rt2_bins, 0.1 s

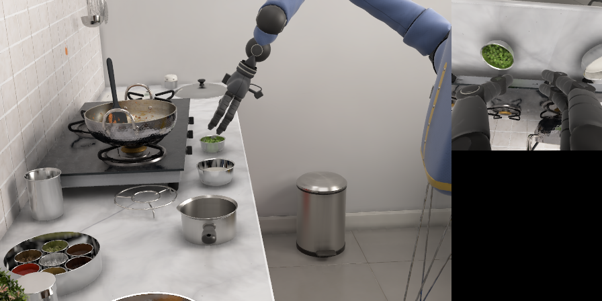R 809 40 120, 50 11 -86, -24 97 -1, 53, tips 0 -39 177, 15 38 179, -15 37 178. Base. Camera 363 1850 658, 21 -92 -32, -98 -21 -4

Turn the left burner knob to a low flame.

0 124 139 130 134 106 127 178 128 130 127 128 128 127 128 128 128 128 128 128
